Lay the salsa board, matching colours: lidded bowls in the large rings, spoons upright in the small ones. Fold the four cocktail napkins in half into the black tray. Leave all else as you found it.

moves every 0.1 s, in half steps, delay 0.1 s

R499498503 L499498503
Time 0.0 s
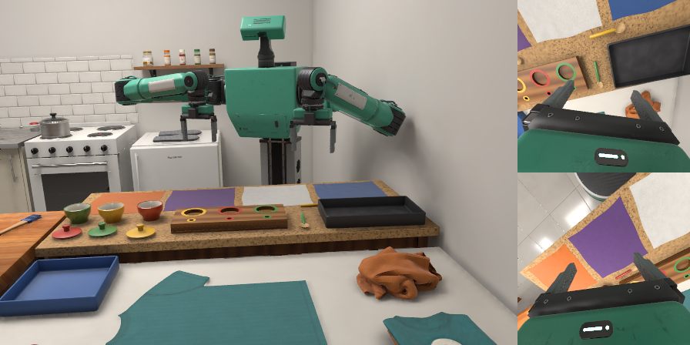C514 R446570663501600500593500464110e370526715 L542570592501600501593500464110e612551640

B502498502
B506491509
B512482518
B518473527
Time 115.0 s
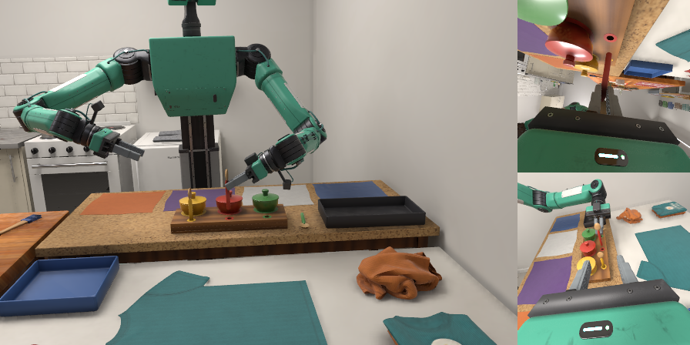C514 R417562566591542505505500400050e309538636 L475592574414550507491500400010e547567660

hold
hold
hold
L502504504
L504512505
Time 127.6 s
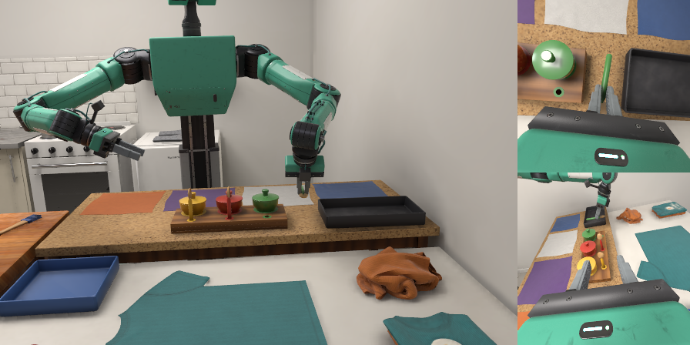C514 R417562566591542505505500400050e309537637 L533595580500589546600504493010e561529644

L489478496480522524500
L489484496478524525500
L488486497478524525500
L488488497478522525500
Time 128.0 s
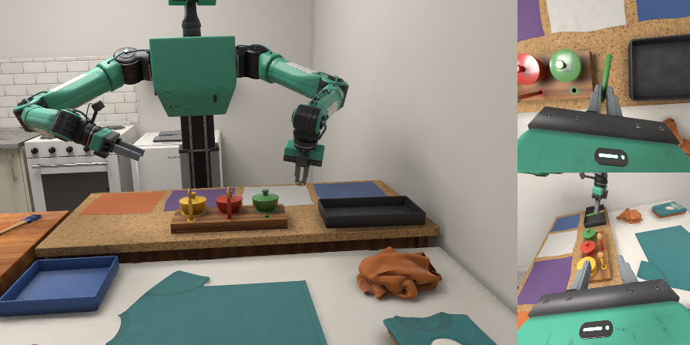C514 R418562566591542505505500400050e309538636 L531590579491594533595518475010e567528649

L487488495478522525500
L487490495477524523500
L488490497477524523500
L488490497478524525500
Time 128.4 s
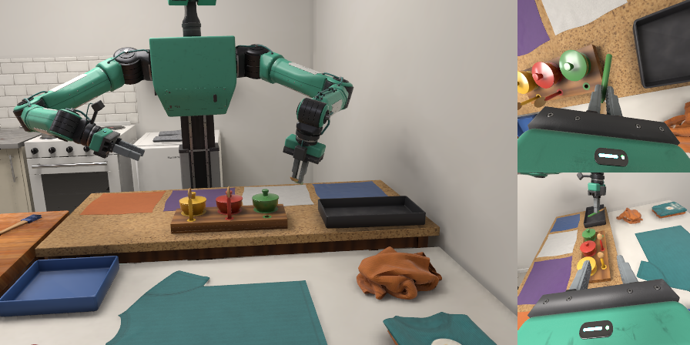C514 R417562566591542505505500400050e309538636 L528588578479595521585529456010e572530655

L488490497478522525500
L486490498480522524500
L486490498477524523500
L486492498477524523500
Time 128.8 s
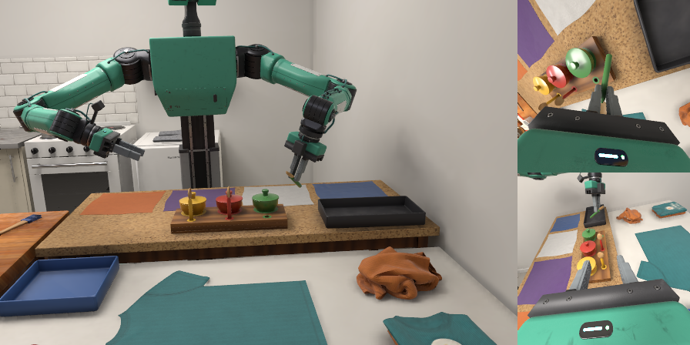C514 R418562566591542505505500400050e309538636 L525587577465593512570535438010e575532659

L488490497477522523500
L486490498480522524500
L486492498478524525500
L487492499478524525500
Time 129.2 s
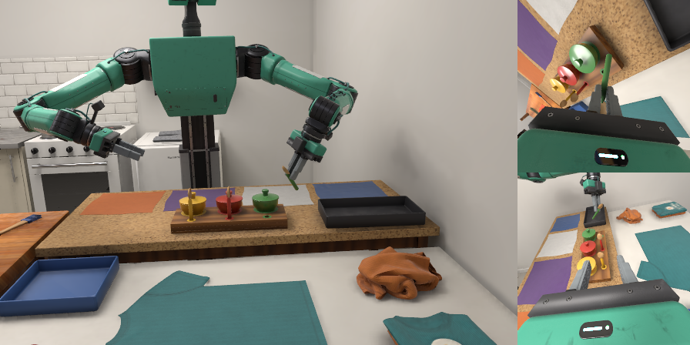C514 R418562566591542505505500400050e309538636 L522585575451587505553534422010e576536663

L487490499477522523500
L485492500479522522500
L485492500480524524500
L485492500478524525500
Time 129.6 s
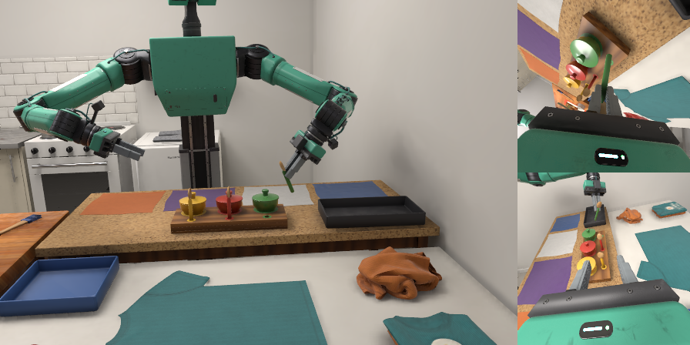C514 R418562566591542505505500400050e309538636 L519584575437577502533529410010e575540665

L485492500478522525500
L483494501478522525500
L481496502478524525500
L482498504477524523500
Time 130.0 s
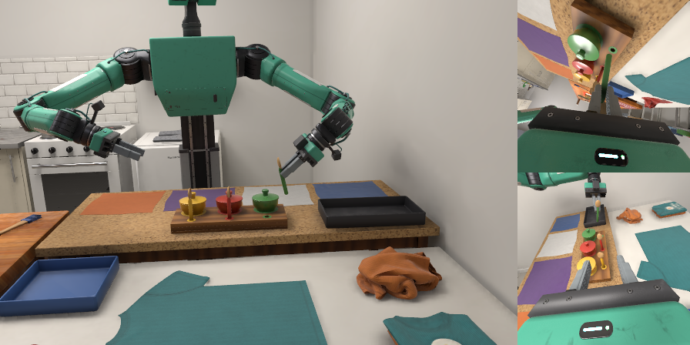C514 R418562566591542505505500400050e309538636 L516583575424565502512518402010e573545665

L479500503479522522500
L477508503479522522500
L470528507486516517500
L462548508491510510500
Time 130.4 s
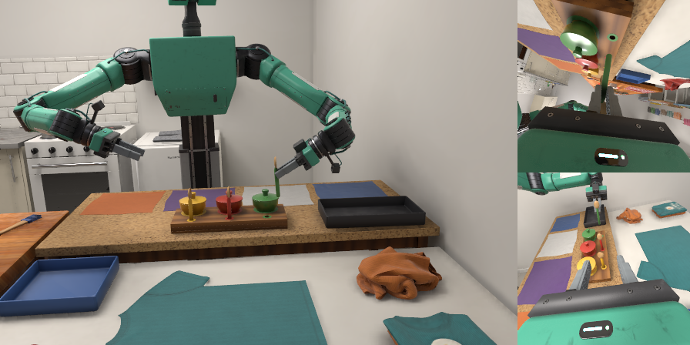C514 R418562566591542505505500400050e309538636 L511584575415552507494503400010e568550664

L464550507495504504500
L475540507
L486520504
hold
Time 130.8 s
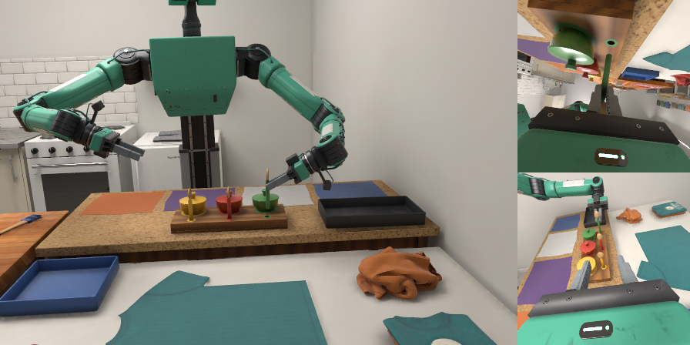C514 R417562566591542505505500400050e309538636 L505594576414550508492501400010e564555664

hold
hold
L501504502
L502510504
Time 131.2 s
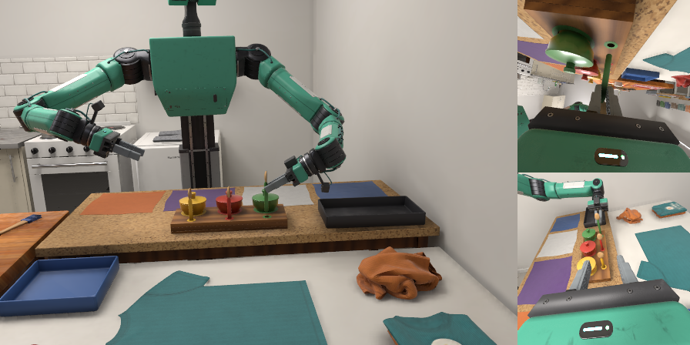C514 R418562566591542505505500400050e309538636 L505594576414550508492501400010e564555664

L502512504
L501512502
L499510503
L499506503
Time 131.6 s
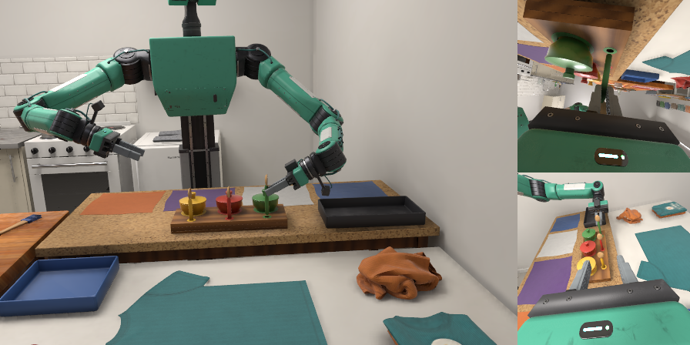C514 R418562566591542505505500400050e309538636 L505597576414550508492501400010e563556664

L499502503
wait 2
L501498502
L501500502
L500502500
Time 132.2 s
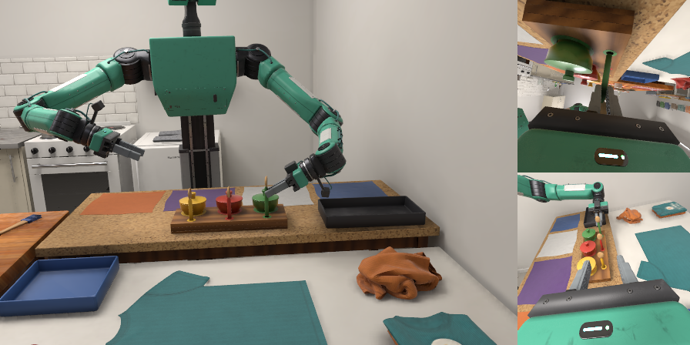C514 R418562566591542505505500400050e309538636 L505598576414550508492501400010e562556664

L498504501
L499504503e498494490
L502506504e496496491
L503506501e492500492
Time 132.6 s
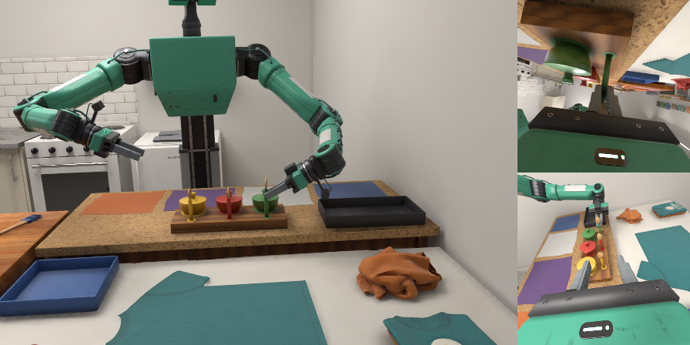C514 R417562566591542505505500400050e309537636 L505599576414550508492501400010e562556663

L499508503e490504493
L499508503
L499508503
L501508502
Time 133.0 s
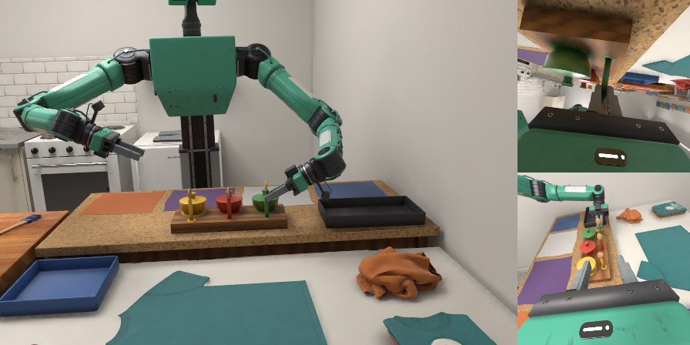C514 R418562566591542505505500400050e309537636 L505601576414550508492501400010e562557663

L501508502
L501508502
L499506503
L499506503
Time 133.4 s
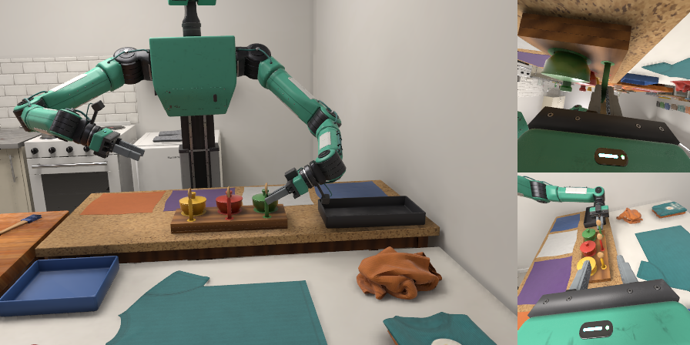C514 R418562566591542505505500400050e309537636 L505603576414550508492501400010e561557663

L501508502
L501508502
L502508504
L499498503
